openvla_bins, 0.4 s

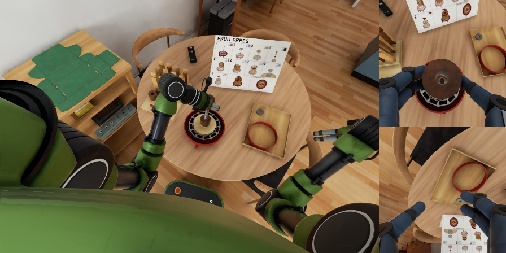R 553 36 666, -3 11 99, -100 8 -4, 55, tips 0 -36 145, 12 36 147, -12 35 147. L 79 -105 700, 34 -9 93, 81 53 -25, 44, tips 0 30 145, 12 -31 146, -12 -32 146. Base. Camera 1619, 0 -43 -90

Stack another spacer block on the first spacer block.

128 128 128 128 128 128 111 128 128 128 128 128 128 128 128 128 128 130 131 128 127 129 59 128 128 128 128 128 128 128 128 128 128 128 128
